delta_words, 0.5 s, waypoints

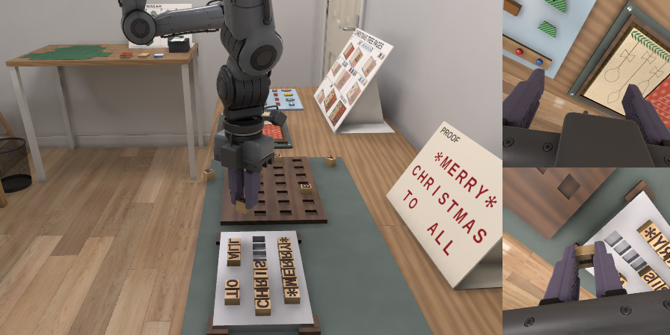R -16 374 656, 0 100 0, 83 0 -56, 21. L 0 318 1420, 0 100 0, 36 0 -93, 94. Base. Camera 465, 0 43 90, 100 1 0

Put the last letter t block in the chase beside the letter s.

R right 25 down 19 near 92 ccw 34 close 9 L right 0 B500500500
